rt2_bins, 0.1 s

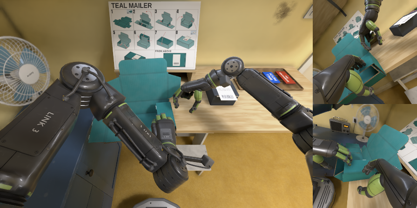R 471 -115 966, -31 21 -93, 41 91 7, 45, tips 15 17 125, 23 77 125, 7 77 126, -10 40 66, -21 39 59. L 376 -35 930, 45 6 -89, -89 -2 -45, 74, tips 15 -3 124, 21 -91 126, 4 -93 125, -13 -91 121, -27 -91 109. Base. Head 0 49. Camera 100 -1 1409, 66 0 -75, 0 -100 0

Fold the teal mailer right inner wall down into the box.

0 130 126 125 129 137 118 136 128 128 128 128 128 128 128 128 128 128 128 128 128 128 128 128 128 128 128 128 128 65 128 128 128 128 128 128 128 128 128 128 128 128 128 128 128 128 128 128 128 128
